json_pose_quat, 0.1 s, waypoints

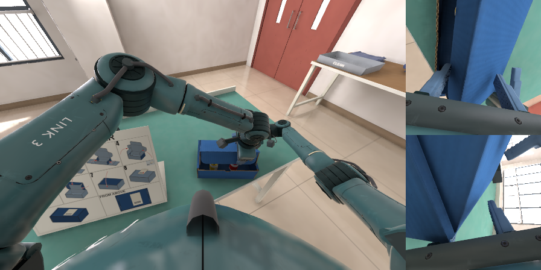R 556 -156 75, -1 94 -33, -1 33 94, 50. L 443 -141 125, 33 -1 -95, 94 -4 33, 75. Base. Head 0 46. Camera 110 0 565, 70 0 -72, 0 -100 0
{"right": {"position": [0.556, -0.156, 0.075], "rotation": [0.002, 0.006, -0.817, -0.577], "gripper": 0.050}, "left": {"position": [0.443, -0.141, 0.125], "rotation": [0.120, 0.712, 0.683, 0.115], "gripper": 0.075}, "base": [0.000, 0.000, 0.000], "head": [0.000, 0.801]}

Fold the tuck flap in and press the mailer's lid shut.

{"right": {"position": [0.555, -0.156, 0.074], "rotation": [0.005, 0.005, -0.816, -0.578]}, "left": {"position": [0.440, -0.140, 0.112], "rotation": [0.123, 0.711, 0.683, 0.116]}}
